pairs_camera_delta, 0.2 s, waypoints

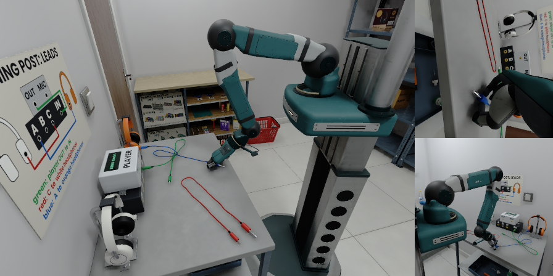R 29 120 952, -31 50 81, -78 35 -52, 9, tips 17 28 106, 18 61 106, 6 44 73. Base. Camera 594, -4 -86 -51

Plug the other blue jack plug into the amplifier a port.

position x=+1 y=+1 z=+1 rotation rx=-8.7 ry=+11.7 rz=+0.6 grip=-3 thumb thumb_x=+0 thumb_y=+3 thumb_z=+1 index index_x=+0 index_y=-2 index_z=+0 middle middle_x=+0 middle_y=+0 middle_z=+2 | base forward=+0 left=+0 turn_left=+0.0
